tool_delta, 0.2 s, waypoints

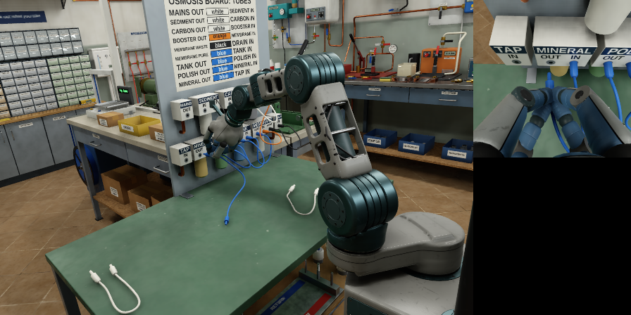R -107 365 1087, -48 74 47, 87 47 14, 0, tips 0 -8 160, 10 0 160, 0 11 158, -13 0 157. Base. Camera 538, -3 34 94, 100 8 0

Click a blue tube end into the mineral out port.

R502497505500501502500t500514492i479500488m500485492r514500493 B500500500
